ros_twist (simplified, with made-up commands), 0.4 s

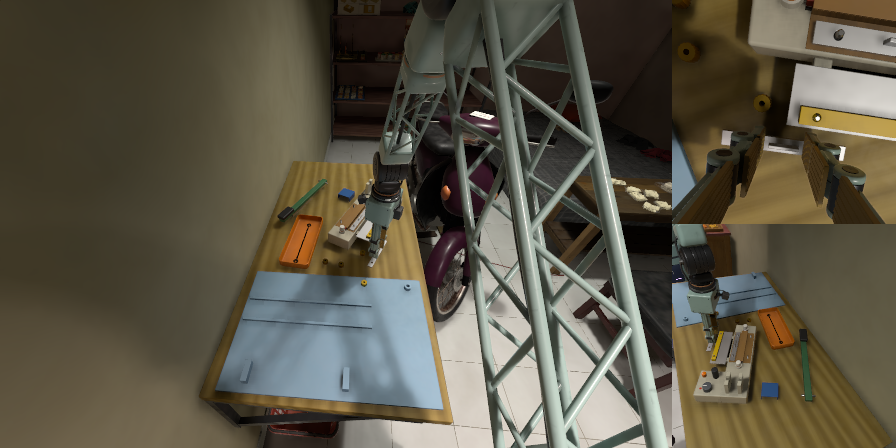R 741 122 32, 0 0 -100, 91 -41 0, 46. Camera 63 217 760, 73 6 -68, 9 -100 0

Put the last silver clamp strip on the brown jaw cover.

twist: {linear: {x: -0.001, y: 0.000, z: -0.001}, angular: {x: 0.00, y: 0.01, z: 0.00}}
gripper: {position: 0.022}
